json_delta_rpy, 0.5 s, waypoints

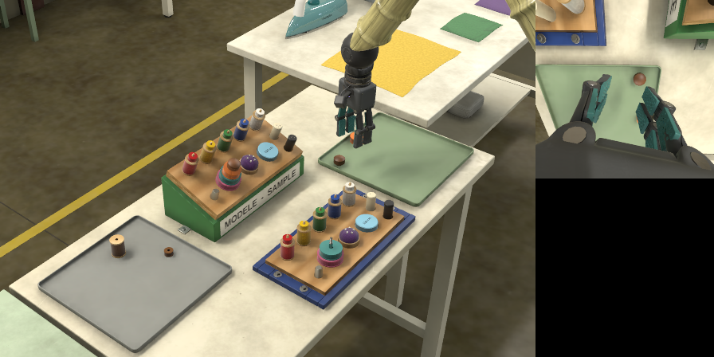R 556 -649 110, -1 0 -100, 66 -75 -1, 53. Base. Camera 578 1019 1204, 9 -80 -60, -99 -11 0

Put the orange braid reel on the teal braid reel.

{"arm": {"position": {"x": -11.5, "y": -117.0, "z": -40.9}, "rotation": {"roll": -0.3, "pitch": 0.1, "yaw": -3.0}}, "base": {"forward": -0.1, "left": 0.0, "turn_left": 0.0}}
